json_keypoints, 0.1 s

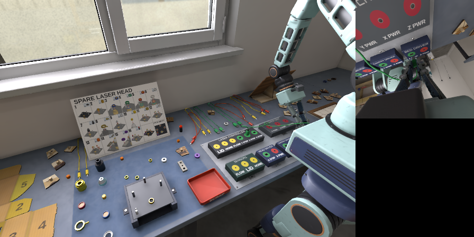R 234 -174 82, -70 -3 -72, -5 -99 9, 13. Base. Camera -118 592 587, 76 -32 -57, -41 -91 -4
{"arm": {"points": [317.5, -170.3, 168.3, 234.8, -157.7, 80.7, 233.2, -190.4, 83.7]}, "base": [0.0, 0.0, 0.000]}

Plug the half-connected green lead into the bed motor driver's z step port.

{"arm": {"points": [312.4, -172.7, 160.9, 228.8, -162.6, 74.9, 228.5, -182.6, 75.2]}, "base": [-0.1, 0.2, 0.000]}
